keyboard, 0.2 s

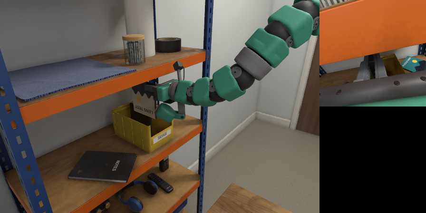R -50 281 804, -73 9 68, 68 0 73, 10. Camera 537, -2 41 91, 100 4 0

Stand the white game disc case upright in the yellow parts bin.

> a1 f33 x10
